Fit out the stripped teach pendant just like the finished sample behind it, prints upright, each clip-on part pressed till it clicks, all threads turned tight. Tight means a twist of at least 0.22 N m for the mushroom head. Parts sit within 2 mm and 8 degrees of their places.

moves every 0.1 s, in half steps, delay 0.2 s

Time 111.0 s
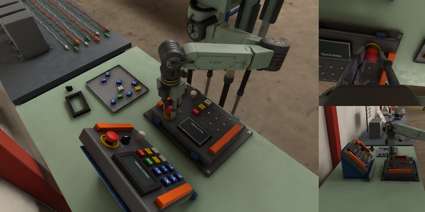C550 R506655377500600500433500574035e592613399

hold
R499504502500502500500
hold
R499504502500500500511
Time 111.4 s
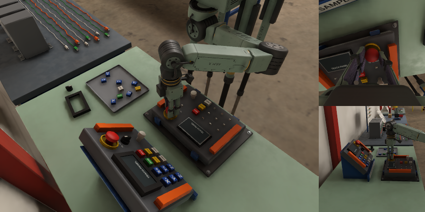C550 R506655377500600500457500590035e591616398

hold
hold
hold
R501500498500496500500
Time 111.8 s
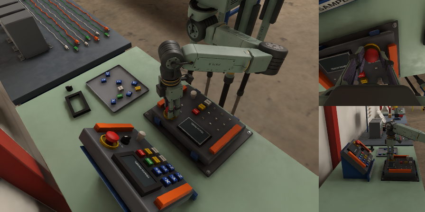C550 R506656377500600500457500590043e591616398

R501500498500478500500e506488505
R500500500500454500500
R500498500500424500500
R498498499499402502500
